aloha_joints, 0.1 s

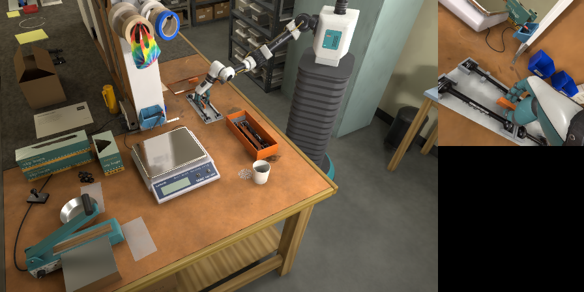R joints 27 42 67 22 -65 26, 507 -617 31, 0 0 -100, 78 -63 0, 20, tips 15 29 125, 24 64 125, 6 64 125, -10 40 66, -22 39 60. Torso joints 452. Base. Camera 1864 63 1120, -67 -28 -69, -39 92 0
[0.468, 0.736, 1.169, 0.377, -1.138, 0.452, 0.21, 0.015, 0.029, 0.125, 0.024, 0.064, 0.125, 0.006, 0.064, 0.125, -0.010, 0.040, 0.066, -0.022, 0.039, 0.060, 0.452, 0.000, 0.000, 0.000]

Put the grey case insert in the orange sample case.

[0.468, 0.736, 1.169, 0.377, -1.137, 0.453, 0.12, 0.015, 0.035, 0.125, 0.024, 0.060, 0.125, 0.006, 0.060, 0.125, -0.010, 0.040, 0.066, -0.021, 0.039, 0.060, 0.452, 0.000, 0.000, 0.000]
